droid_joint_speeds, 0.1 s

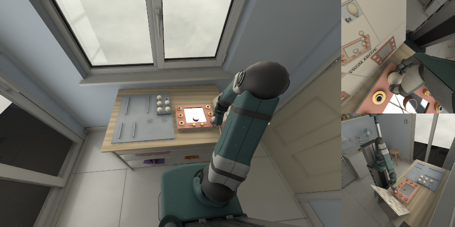R joints 25 28 119 34 163, 472 -195 840, 60 -8 -80, -79 10 -60, 32, tips 13 22 124, 24 70 125, 5 70 125. Torso joints 583. Base. Head -5 52. Camera 15 167 1528, 61 -6 -79, -9 -100 0

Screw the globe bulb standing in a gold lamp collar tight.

[0.09, 0.01, -0.01, 0.02, -1.03, 0.80, -0.020, -0.099, 0.020, 0.010, 0.050, 0.010, -0.010, 0.030, 0.020, 0.000, 0.000, 0.000, 0.00, 0.00, 0.00]
